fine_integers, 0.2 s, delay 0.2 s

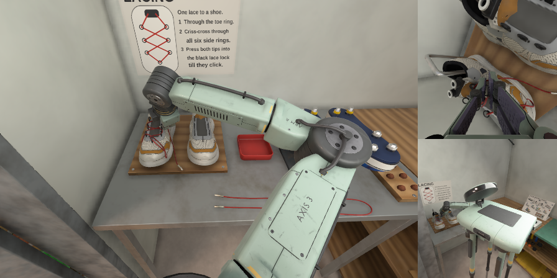R 785 -41 126, 58 -1 -82, -79 -25 -56, 5. Base. Head -17 41. Camera 237 -24 516, 72 -22 -66, -29 -96 0
78464,-4148,12579,-21281,16473,-6799,466,0,0,0,-2987,7216

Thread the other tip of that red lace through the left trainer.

77929,-5063,13035,-19944,19284,-5691,0,-11,-3,-3,-2981,7214
